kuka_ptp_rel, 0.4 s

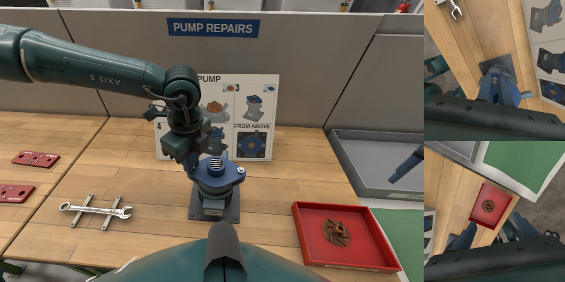R joints 133 92 -117 130 -80 103 93, 295 -368 234, -2 0 -100, -80 -60 1, 80. L joints 109 26 -111 111 -78 73 137, 391 69 168, -1 0 -100, 84 -54 -1, 16. Torso joints 450. Base. Head 3 45. Camera 111 4 531, 71 4 -70, 5 -100 0

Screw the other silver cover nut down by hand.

R: PTP_REL {A1 -0.06, A2 -0.06, A3 -0.05, A4 -0.02, A5 -0.04, A6 -0.08, A7 0.01}
L: PTP_REL {A1 -2.56, A2 0.89, A3 2.74, A4 -0.08, A5 -1.80, A6 2.22, A7 -47.15}
L: GRIP(0.1)
